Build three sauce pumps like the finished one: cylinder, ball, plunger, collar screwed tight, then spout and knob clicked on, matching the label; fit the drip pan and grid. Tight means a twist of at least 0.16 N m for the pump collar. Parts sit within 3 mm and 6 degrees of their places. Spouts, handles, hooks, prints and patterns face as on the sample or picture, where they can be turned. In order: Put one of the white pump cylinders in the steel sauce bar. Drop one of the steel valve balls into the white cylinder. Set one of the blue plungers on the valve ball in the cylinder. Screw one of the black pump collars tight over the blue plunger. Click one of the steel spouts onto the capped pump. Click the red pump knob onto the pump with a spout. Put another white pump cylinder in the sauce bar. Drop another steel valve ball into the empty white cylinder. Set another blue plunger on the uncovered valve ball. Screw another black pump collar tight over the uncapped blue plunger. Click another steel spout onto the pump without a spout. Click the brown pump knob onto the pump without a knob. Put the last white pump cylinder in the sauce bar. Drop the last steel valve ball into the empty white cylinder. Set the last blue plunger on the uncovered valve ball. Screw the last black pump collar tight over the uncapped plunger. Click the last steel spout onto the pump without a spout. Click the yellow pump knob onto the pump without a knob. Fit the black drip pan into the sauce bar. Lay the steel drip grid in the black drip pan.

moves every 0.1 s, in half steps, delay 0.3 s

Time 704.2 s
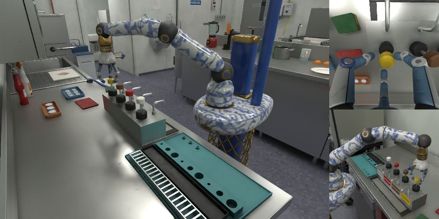C525 R425585520500600500509500400049t500467647i529517647m471516646e504522499

R495500496i500499499
hold
Ri499499499
hold
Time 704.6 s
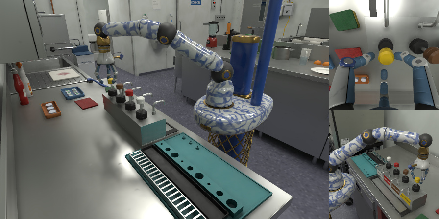C525 R424585519500600500509500400050t500467647i529517647m471516646e503524499

R507500498
R514500497
R514500497
hold
hold
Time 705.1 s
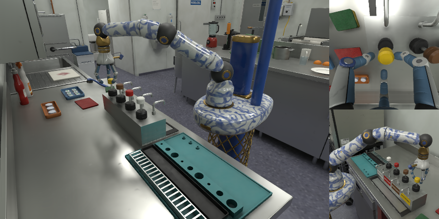C525 R424585518500600500509500400049t500467647i529516646m471516646e504522498

hold
hold
R507500505e502498494
R515500510e508490490
R517498511
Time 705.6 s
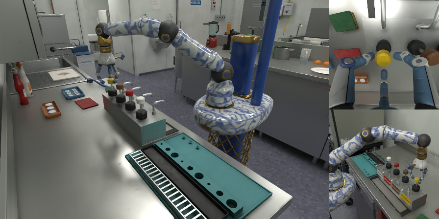C525 R426585518500600500509500400049t500467647i528516646m471516646e505521497

R515498512
R510500508
R507500505
R506500502
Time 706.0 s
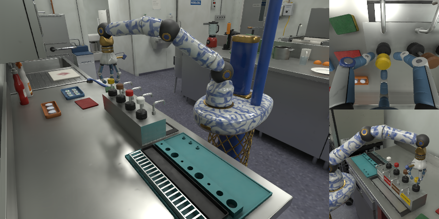C525 R428585520500600500508500400049t500467647i528516646m471516646e506519496

R506500502
hold
hold
Rm501500501
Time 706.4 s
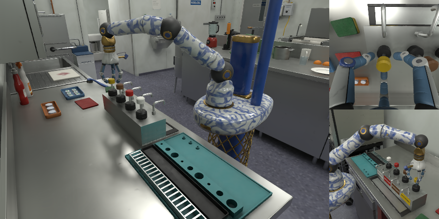C525 R430585521500600500509500400049t500467647i528516646m471516646e507518496

hold
hold
R493498497
R488498493
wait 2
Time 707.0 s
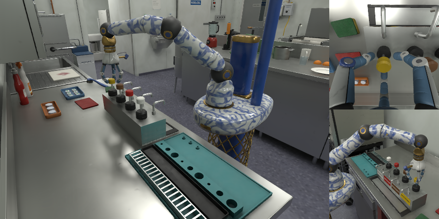C525 R430585521500600500509500400050t500467647i528516646m471517647e507518496

hold
R500478500
R501454498t500504500i498499501m504498500
R508444486t500510500i494497501m508495500
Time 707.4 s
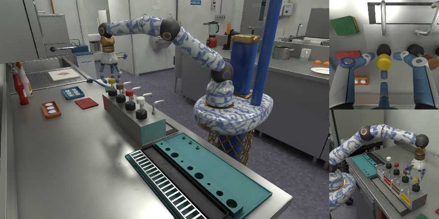C525 R429585520500600500509500400049t500467647i528516646m472517647e506519496

R519450469t500513499i490495500m512493499
R534470440t500513500i489494500m512493500
R548490416t500513500i489494500m512493500
R555500404t500505500i489494500m505497500e562458441
